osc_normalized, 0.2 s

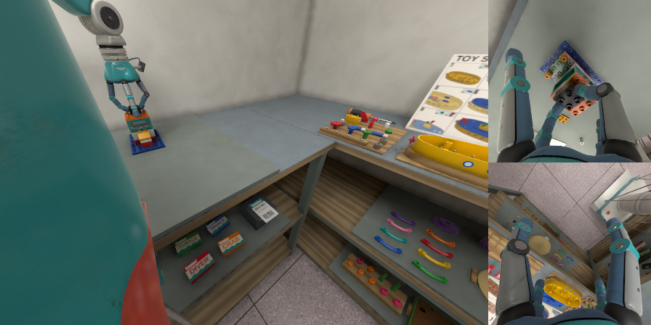R 454 -362 299, 0 0 -100, 1 100 0, 126, tips 0 -73 123, 72 0 123, 0 72 123, -72 0 123. L 183 701 127, 0 2 -100, 100 -9 0, 24, tips 0 18 121, 84 0 118, 0 -20 121, -77 0 122. Base. Head 52 34. Camera 130 68 275, 51 65 -57, 78 -62 0

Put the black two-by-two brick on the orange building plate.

[0.000, 0.000, 0.000, 0.000, 0.000, 0.000, -1.00, 0.000, 0.000, 0.000, 0.000, 0.000, 0.000, 0.000, 0.000, 0.000, 0.000, 0.000, 0.000, 0.001, -0.002, 0.020, 0.000, 0.000, 0.000, 0.84, 0.000, 0.000, 0.000, 0.000, 0.000, 0.000, 0.000, 0.000, 0.000, 0.000, 0.000, 0.000, 0.000, 0.000, 0.000, 0.000, 0.000]
